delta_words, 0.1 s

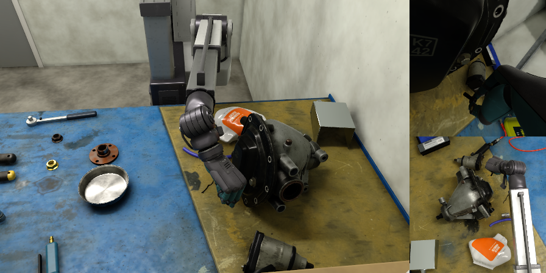R 65 695 486, -8 97 -24, 81 -8 -59, 0, tips 16 36 122, 16 59 122, 7 33 70, -8 28 65, -17 31 57. Camera 1703, 0 69 73, 100 0 0

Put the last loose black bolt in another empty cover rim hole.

R left 20 up 37 away 29 tipnear 1 cw 7 tipright 2t502512496i502491498m500500500r500500498l501500501
